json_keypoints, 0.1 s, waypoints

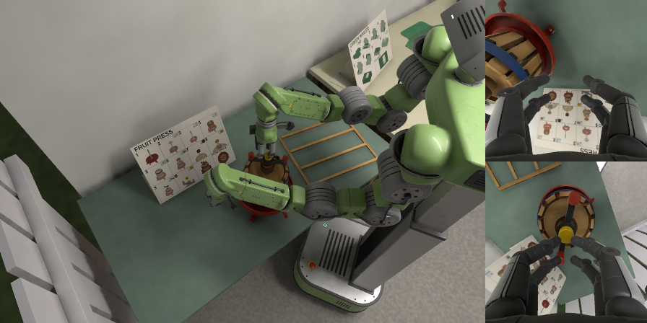R 480 108 296, 0 0 -100, -51 86 0, 14, tips 19 -15 147, 18 15 146, -18 14 147, -18 -16 146. L 559 266 186, 12 -30 -94, 63 76 -16, 51, tips 18 33 146, 18 -33 146, -18 -34 146, -18 33 146. Base. Camera 279 755 1220, 22 -51 -83, -92 -40 0
{"right": {"points": [479.7, 108.3, 415.7, 488.5, 93.8, 295.7, 471.4, 122.9, 295.7], "thumb": [18.8, -14.7, 146.7], "index": [18.4, 15.1, 146.5], "middle": [-18.4, 14.3, 146.8], "ring": [-18.4, -16.3, 146.3]}, "left": {"points": [544.2, 303.0, 299.6, 581.1, 293.3, 180.5, 536.7, 239.7, 192.0], "thumb": [18.2, 33.2, 146.4], "index": [18.4, -33.3, 146.1], "middle": [-18.4, -33.9, 146.4], "ring": [-18.4, 33.5, 146.4]}, "base": [0.0, 0.0, 0.000]}

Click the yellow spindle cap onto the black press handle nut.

{"right": {"points": [480.1, 108.4, 415.6, 485.5, 99.1, 295.6, 474.4, 117.7, 295.6], "thumb": [18.8, -7.8, 146.8], "index": [18.4, 8.7, 146.5], "middle": [-18.4, 7.4, 146.8], "ring": [-18.4, -11.2, 146.3]}, "left": {"points": [544.2, 302.1, 299.9, 581.4, 292.6, 180.8, 536.6, 238.6, 192.3], "index": [18.4, -34.5, 146.1], "middle": [-18.4, -35.4, 146.4], "ring": [-18.4, 34.5, 146.4]}, "base": [0.0, -0.1, 0.000]}
